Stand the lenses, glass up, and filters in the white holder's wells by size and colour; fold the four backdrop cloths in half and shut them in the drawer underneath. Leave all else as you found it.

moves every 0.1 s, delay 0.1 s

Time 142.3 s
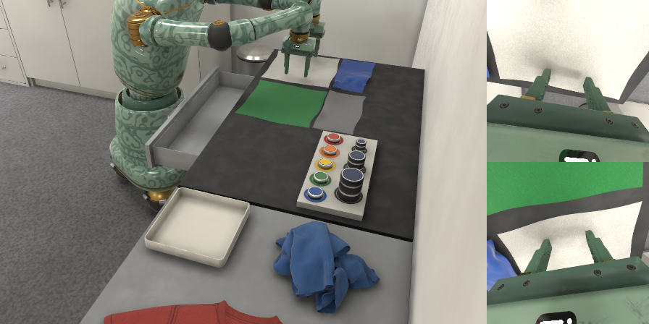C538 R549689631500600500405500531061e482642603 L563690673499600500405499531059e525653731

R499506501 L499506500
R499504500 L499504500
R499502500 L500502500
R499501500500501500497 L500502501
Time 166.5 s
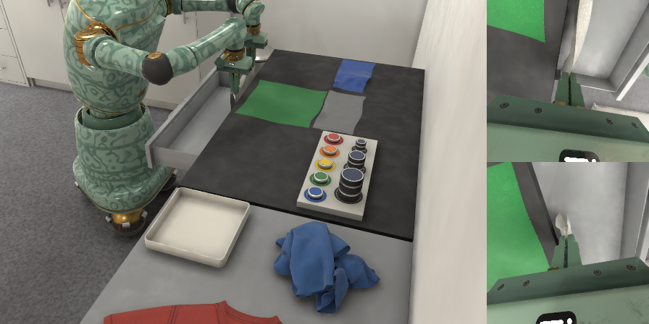C538 R493691600500600500405500532002e440646552 L507687641500600500405500531002e493649710

R494515502 L493516502
R492513503e498513497 L490514504
R490511504500499499500 L487513505499500499500
R489510504 L486512505
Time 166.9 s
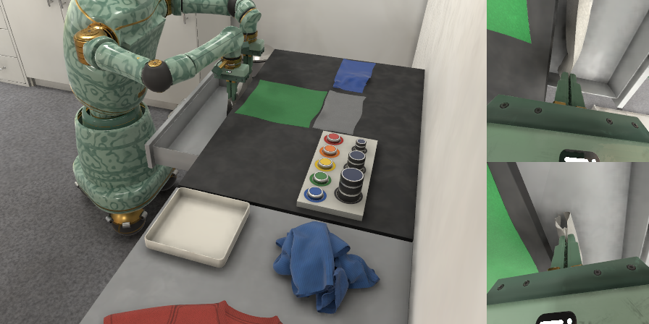C538 R490699601501600500405501531002e439652550 L503695643501600500405501531002e493655713

R488509504499500499500 L486511505
R488510504 L486512504500500500500
R489510504 L487512504500500499500
R489510504500500499500 L487513505
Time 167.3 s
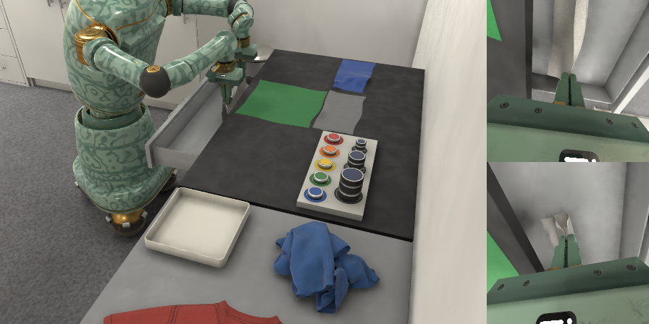C538 R485704603502600499405502531002e437656548 L497701644502600499405502531002e493659716

R489509504500500498500 L487513505499500499500
R489509503 L486512505499500498500
R489510503499500499500 L486513505e497513505
R489510504 L487513505500500499500
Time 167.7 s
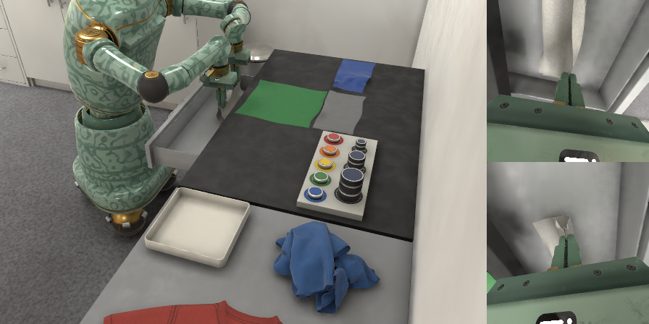C538 R481708604504600499405504531002e435659547 L492707647504600498405504531002e492664719

R489510505500500498500 L487513504500500499500
R489510504500500498500 L487513504500500499500
R489509503 L487512504499501498500
R490508503499500499500 L488511505
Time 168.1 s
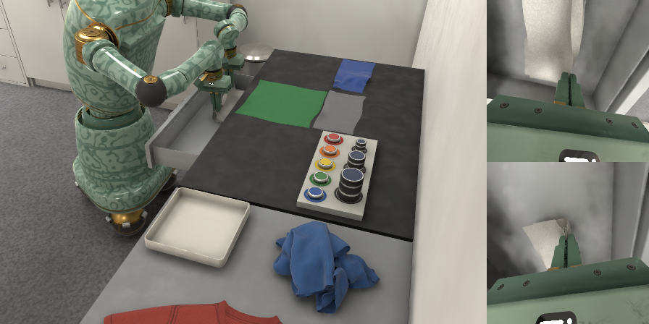C538 R476712606506600498405506531002e434661546 L487712648506600498405506531002e491667720

R491508504 L489511504500500499500
R492507503500500499500 L490510503
R493506502 L492507503500500499500
R494504502500500499500 L494505503499500499500
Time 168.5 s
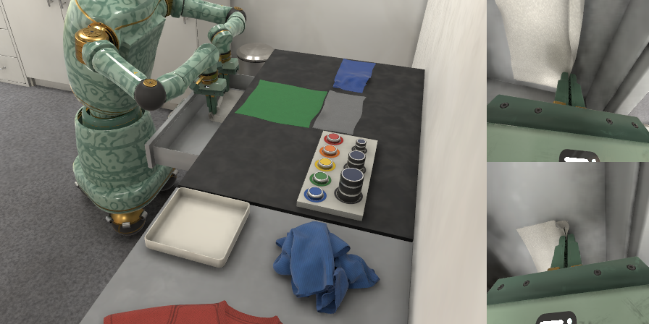C538 R473716607507600498405508531002e433664545 L482717650508600498405508531002e490671722

R496503502 L496504502
hold
R499500500 L498500500
hold
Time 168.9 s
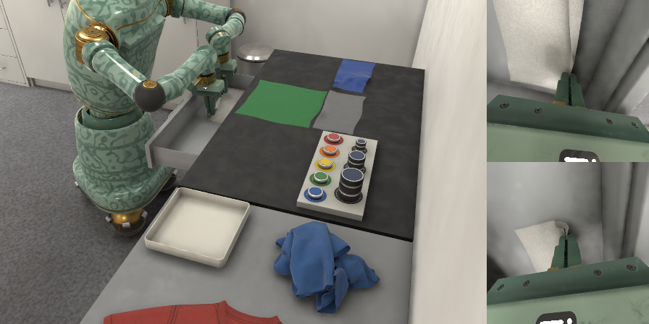C538 R472717607508600498405508531003e432665545 L481719650508600497405508531002e490672722

L499499500
hold
L500499500
L500499499
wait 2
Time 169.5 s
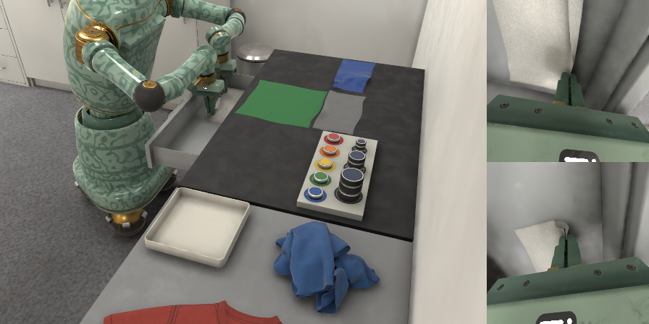C538 R472717607508600498405508531003e432665545 L481718650508600497405508531002e490672722

hold
R497499501500500500510 L499499500500500500510
R494498502500500500522 L499499500500500500516
R493498502 L499498501
R493498502500500500508 L499498501500500500506
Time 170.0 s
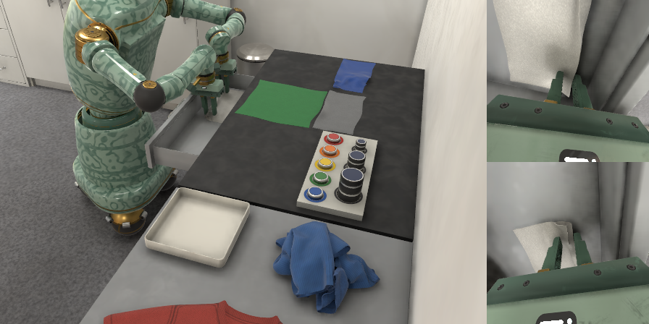C538 R470717608508600498405508531025e432665545 L481718650508600497405508531018e490672722

R494498502 L499498500
R495499502
L499499500
hold
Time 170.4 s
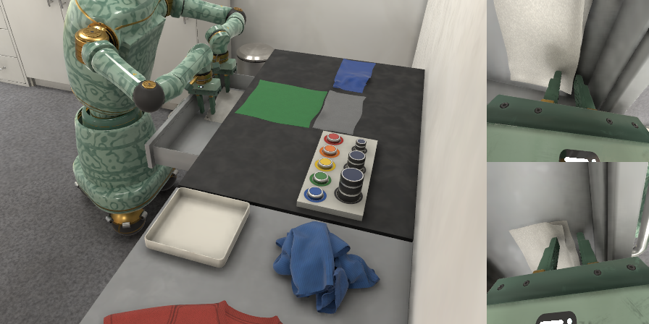C538 R468717609508600498405508531033e432665545 L481718650508600497405508531024e490671722

hold
R500494500 L499495501
R500489500 L499489501
R499483501e502494500 L500483500
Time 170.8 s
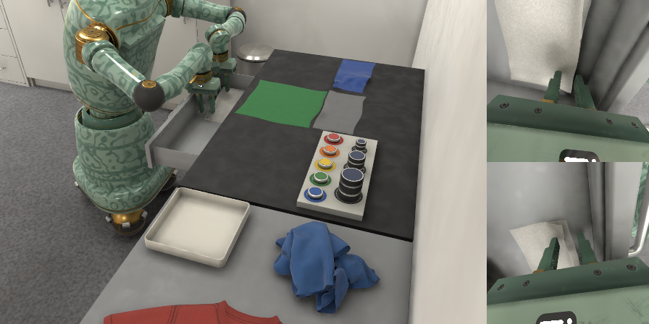C538 R468714609508600498405508531033e432664544 L480715650508600497405508531024e490669722

R499478500 L500478500
R500474500 L500473500
R501469500500500501500 L501468500501500501500e504476497
R502465500501500504500 L502464499502500503500e504473496
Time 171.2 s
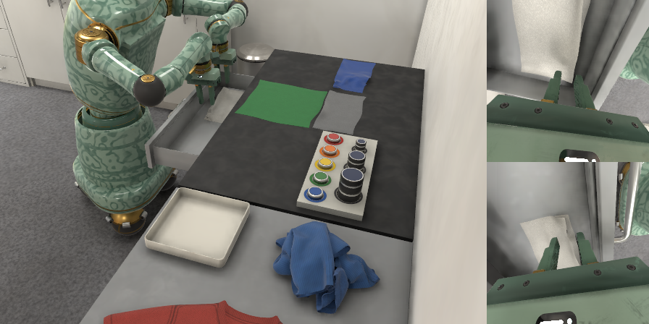C538 R468703609507600498405508531033e433658544 L481704650507600498405508531024e492660721

R504464499501500505500 L504463498502500505503e503471495
R508466497501500504500 L509465497502500505500
R513468495501500503503 L514468496501500503504
R520473493 L521474493
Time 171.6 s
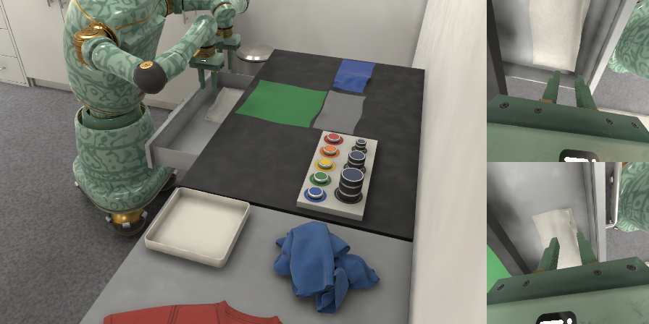C538 R471690608502600499405502531033e435650545 L484690649501600500405501531031e493651719

R525477491500500501503 L527478491500499501505
R527480490 L529480491
R526483491 L527482492500500499503
R523486492 L523486493
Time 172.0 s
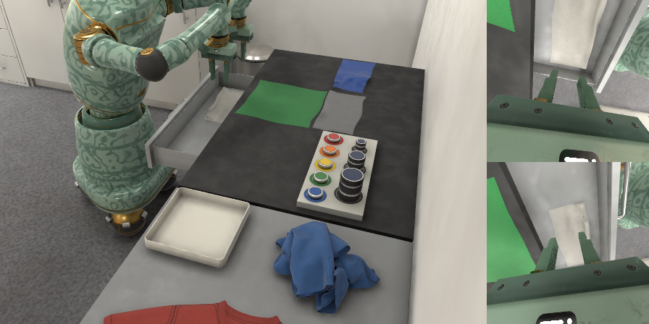C538 R483679603500600500405500531038e437640549 L497680645500600500405500531039e493642715

R518488494 L519489494e500498490
R514490495 L514491495
R509493497500500499503 L510494497
R504496498 L505496499
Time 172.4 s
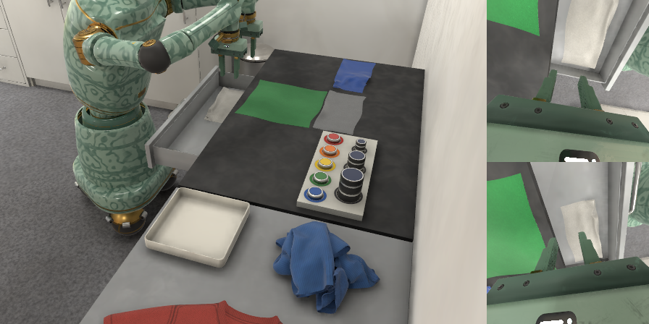C538 R489675601500600500405500531039e439636551 L503676643500600500405500531039e493641712

L501498500
R500500500
hold
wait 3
B501501500
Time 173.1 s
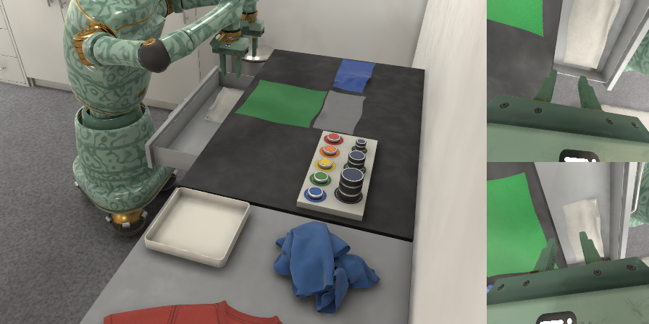C538 R490675601500600500405500531041e439636552 L504676643501600500405501531039e493641711

B502502500
B503504500
B505505500
B506506500
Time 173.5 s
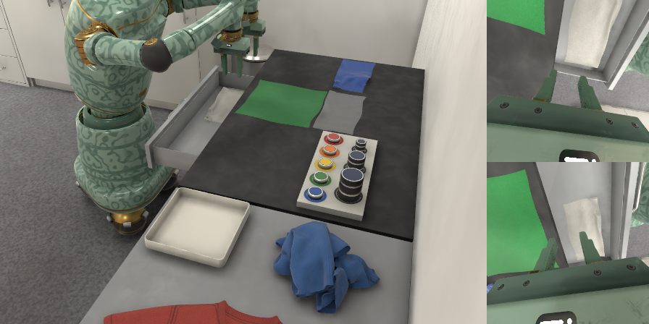C538 R492675602501600500405501531041e441636553 L506676644501600500405501531039e495641712

B507508500
B508509499
B509510499
B510511500
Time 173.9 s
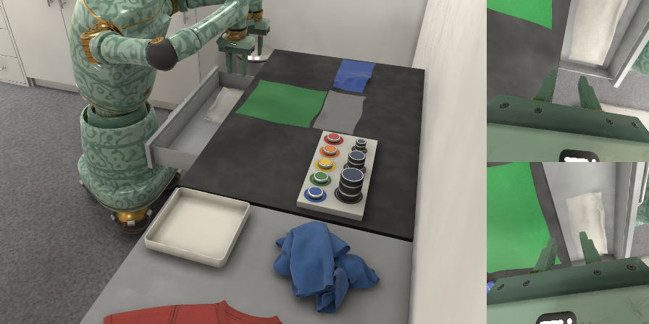C538 R496675604501600500405500531041e445636555 L511676646501600500405501531039e499641715

B511512500
B512513500
B512514500
B513514500
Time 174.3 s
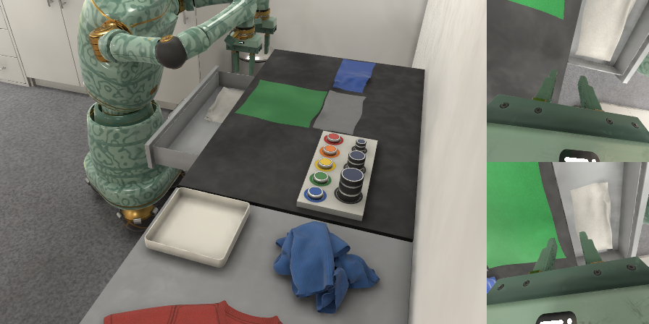C538 R503675608500600500405500531041e452636559 L517676650501600500405500531039e506641718

B514515499
B514516499
B514516500
B515516500
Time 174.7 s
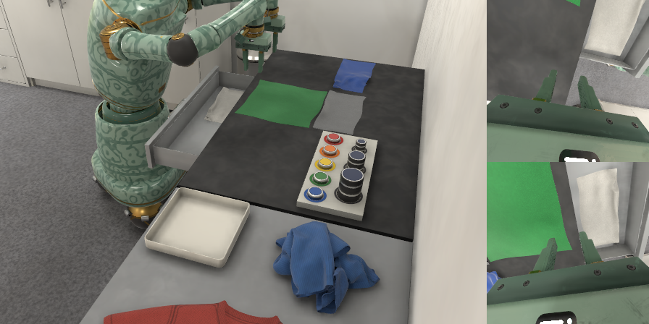C538 R511675613500600500405500531041e459636564 L525676654501600500405501531039e514641723

B516517500
B516517500
B515517499
B515517499
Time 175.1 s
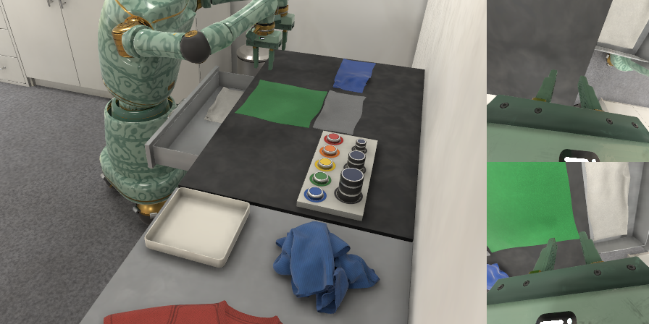C538 R520675617500600500405500531041e468636568 L534676659500600500405500531039e523641728

B515516500
B515516500
B515516500
B514516500
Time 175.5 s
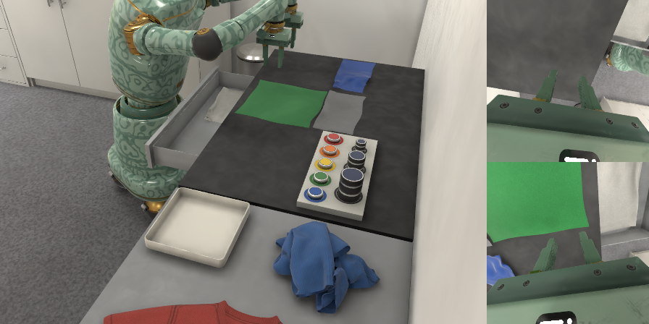C538 R528675622500600500405500531041e477636573 L543676664501600500405501532039e531641732

B513515499
B513515499
R499499500 B513514500
B512513500
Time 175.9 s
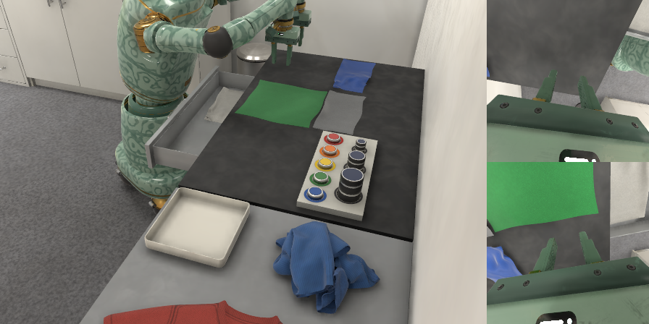C538 R535675626501600500405500532041e482636576 L549676667501600500405501532039e537641735

B511512500
B510511500
B509509500
B508508500
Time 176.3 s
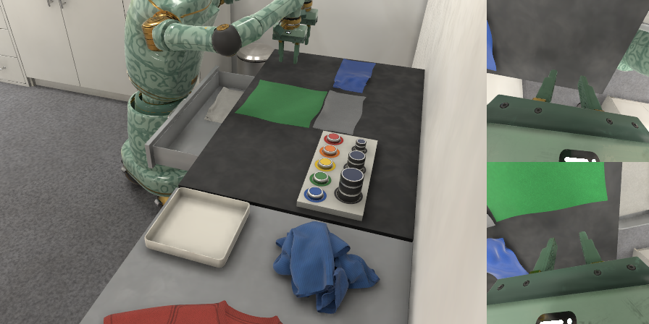C538 R541675629500600500405500532041e490636580 L556676671500600500405500532039e545641739

B507508500
B505507499
B504505499
B503503500
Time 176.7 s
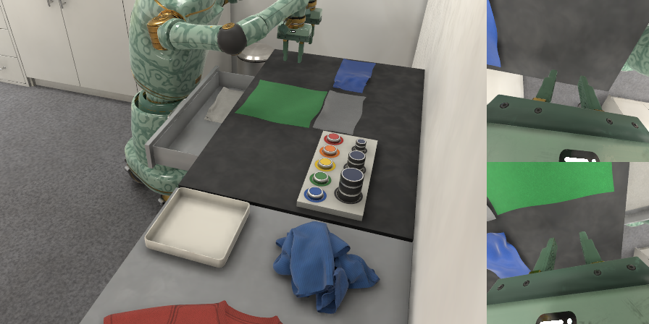C538 R544675631500600500405500532041e492636582 L559676673500600500405500532039e548641741

B502502500
hold
hold
hold
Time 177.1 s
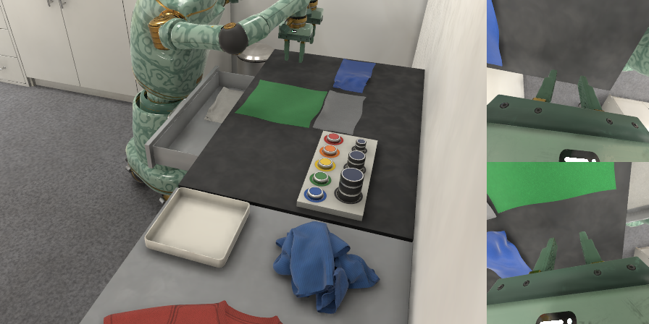C538 R545675631500600500405500532041e493636583 L560676673501600500405501532039e549641742

R507501498500500500497 L507500498
R517502496500500499495 L517502496500500499497
R527504494 L527504493
R534504492499500498497 L534504491499500498497
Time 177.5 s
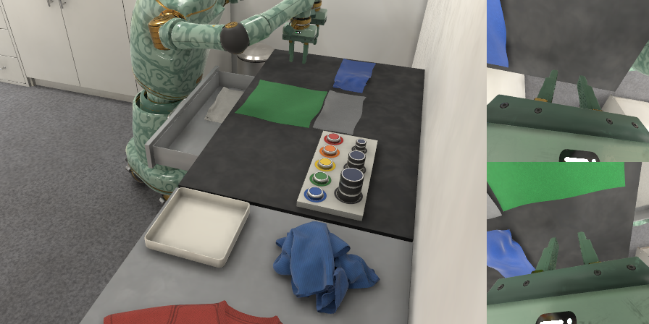C538 R551676630501600500405501532036e495636584 L565676672501600500405501532036e549642740

R538505491 L538505491499499497500
R539505491499499498500 L538505491499499497500
R535504492499499497500 L534504491
R529503493499500497497 L529503493499500497497
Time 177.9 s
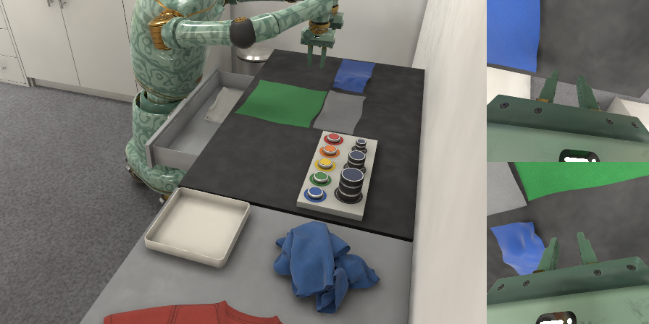C538 R567678627503600499405503531033e501635594 L581679668503600499405503531033e548645731

R521502495499500498500 L521502495
R515501497 L514501497
R507500498 L507500498
hold
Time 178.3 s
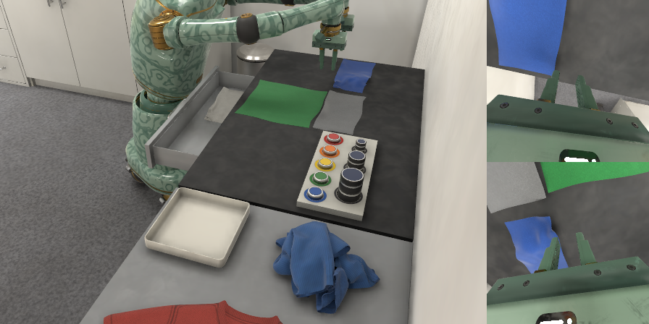C538 R576679625504600499405504531030e505636603 L590680666504600499405504531030e546646723

R500499500
hold
hold
hold
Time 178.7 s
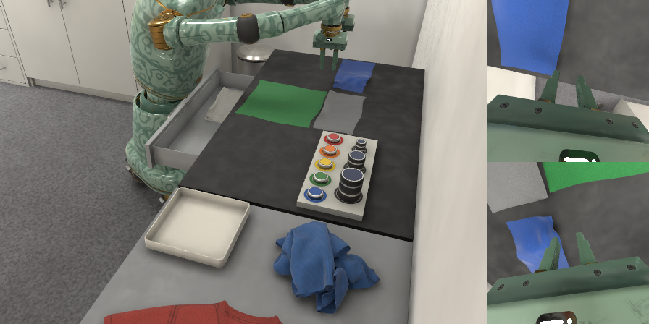C538 R576679624505600499405505531030e505636603 L590680666505600499405505531030e546646723

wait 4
B501501500
B503504500
B505508500
B507510500
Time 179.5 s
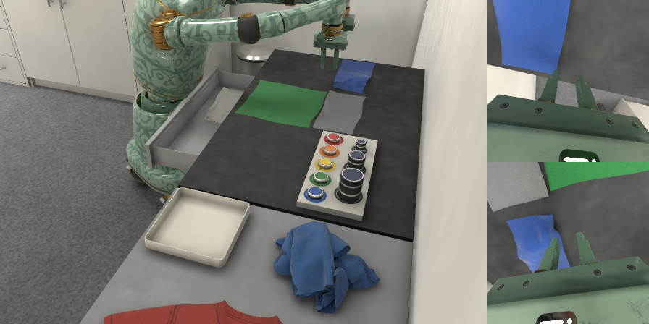C538 R578679626505600499405505531030e507636605 L592680667505600499405505531030e548646724

B508510500
B507509500
B504506500
hold
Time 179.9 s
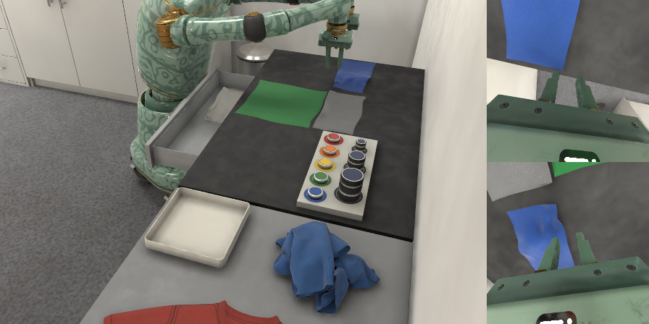C538 R582679628505600499405505531030e510636607 L596680670505600498405505531030e552646727

hold
hold
hold
hold
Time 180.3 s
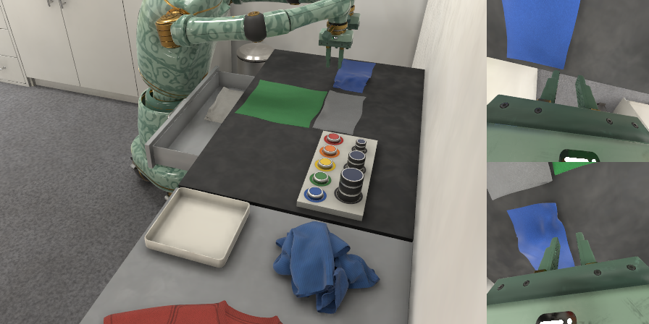C538 R582679628505600499405505531030e510636607 L595680670505600499405505531030e552646727

hold
R505511495 L507510492
R510522490 L513521486
R508527491 L509527489
R503522497 L503524496
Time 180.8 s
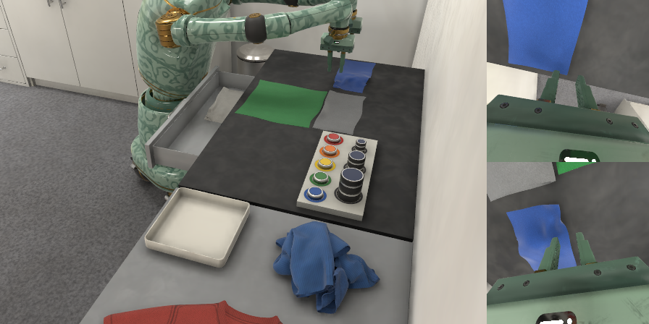C538 R585686626505600499405505531030e512640609 L599687666504600499405504531030e549648719

R500513501 L501515500
R499506500 L500506500
R499502500 L499502500
R499501500 L499501500
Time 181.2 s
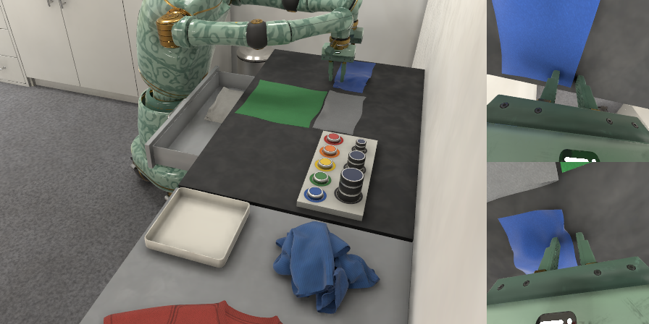C538 R585691625505600499405505531030e512643608 L599692666505600499405505531030e549651720

hold
hold
R500501500500500500496 L500501500500500500495
R501501500500500500491 L501501500500500500491
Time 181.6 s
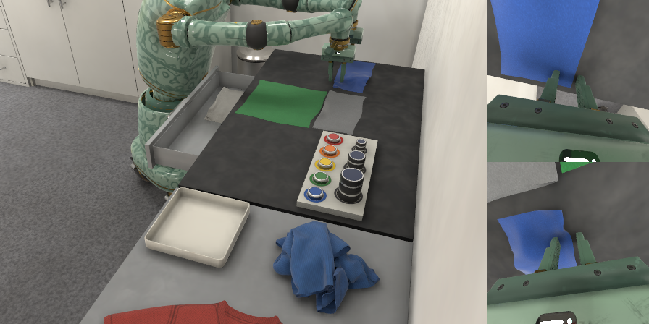C538 R585691625505600499405505531029e512643609 L599693666505600498405505531025e549651719

L502501499
R501501499499500500493 L502501499500500500493
R502501499 L502501500
R502501499500500500496 L502501500500500500495
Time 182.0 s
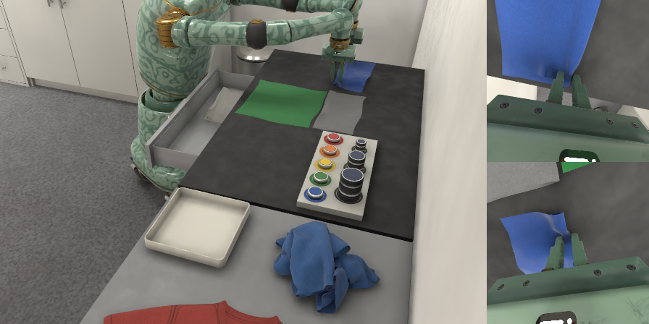C538 R585692625505600498405505531015e512643610 L600693665505600498405505531015e549650718

R502501499 L502501500
R502502499500500500494 L503501500500500499494
R503501498500500500494 L504501499500500499494
R505502498 L504503499
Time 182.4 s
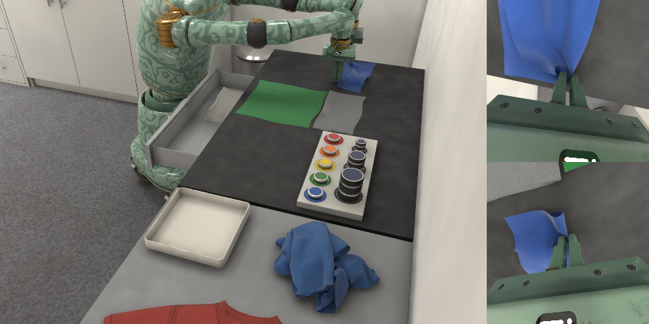C538 R586691625505600499405505531006e513643611 L601692665505600498405506531008e548650717

R504502498 L503503500
hold
L502503500
hold
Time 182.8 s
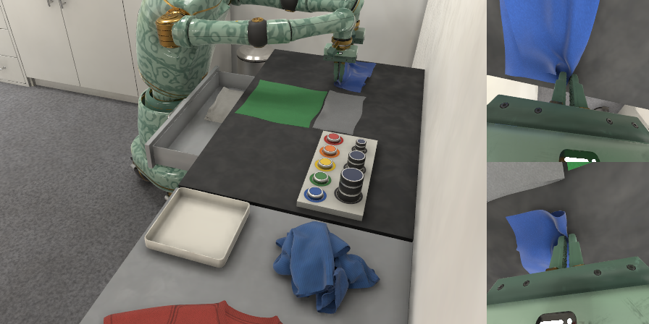C538 R587691625505600499405505531006e513643613 L601692665505600498405506531008e548649716

hold
R501499499 L501500500
R501497499 L501497500
R500495499499500500490 L500495501
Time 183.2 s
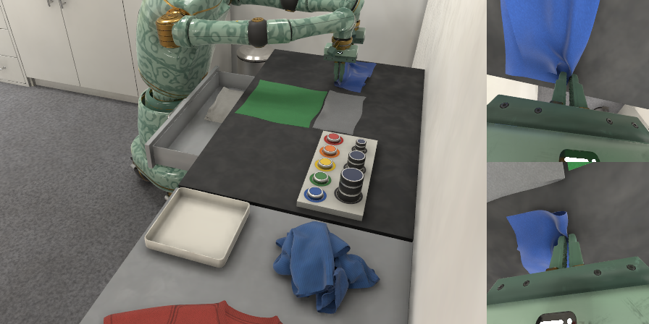C538 R587691625505600499405505531005e513643613 L601692665505600498405505531006e548649716

R499493499 L500495501
R498492499 L500494501
R498493499 L499493501
R498493500 L498493501
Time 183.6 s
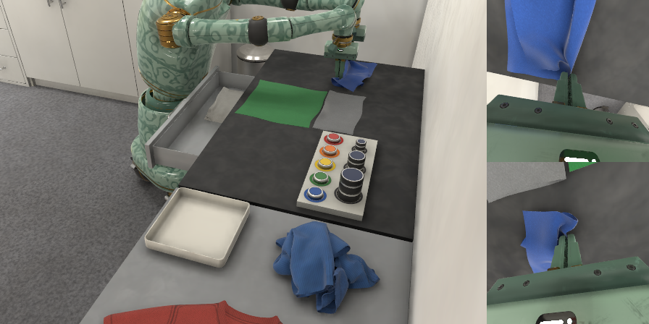C538 R587688625505600498405505531003e513641613 L601690665505600498405506531003e548648716

R498493501 L498494501500500500495
L499496501
hold
R500499500
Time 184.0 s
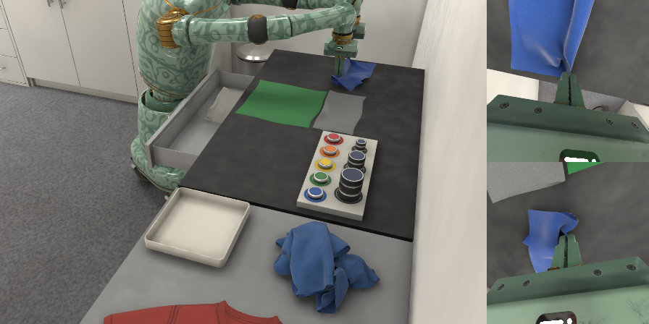C538 R586687625505600498405505531003e513640612 L601688665505600498405506531001e548647716

L499499500
hold
hold
hold
R499495500 L499495501500500501500
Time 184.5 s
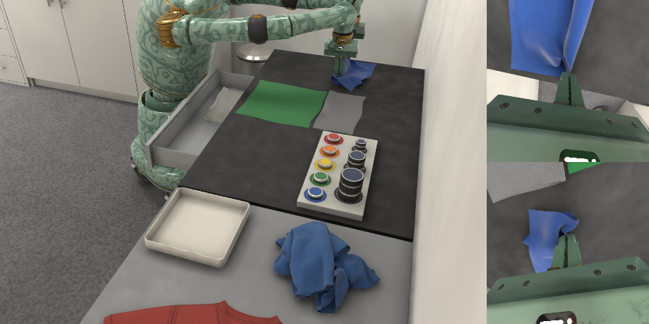C538 R587686625505600498405505531003e513640613 L601688665505600498405506531001e548647716

R498490501 L498490501
R497485501501500501500 L497485501500500501500
R496482501501500502500 L496481501
R496478501501500502500 L496478501501500502500
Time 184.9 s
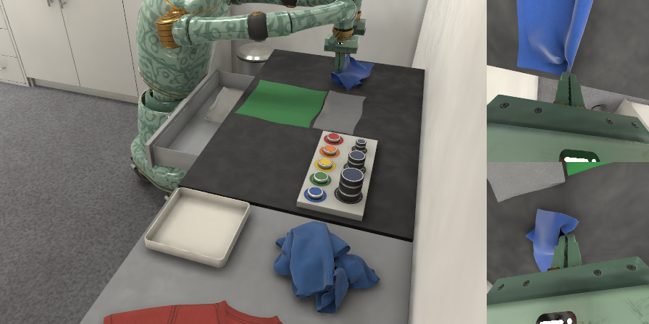C538 R586682625504600499405504531003e513638613 L600683665504600498405504531001e547644715

R496476502500500502500 L495476502501500502500
R495475502500500502500 L493475502501499502500
R494476503500500502500 L493476503501500502500
R491477502 L491477503
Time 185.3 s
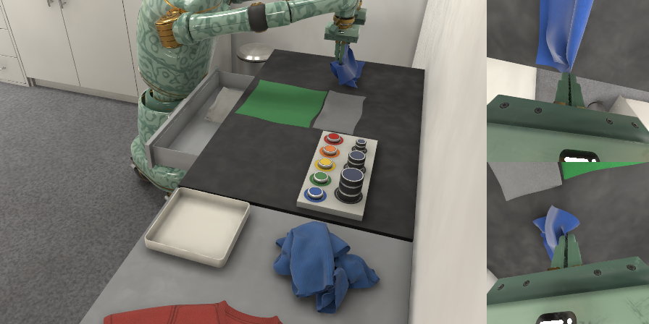C538 R584670626501600500405501531003e513631620 L598672666500600500405500531001e543635710

R490478503 L490478504
R489479504 L489480505
R489481504 L488482505
R490484503 L489484503
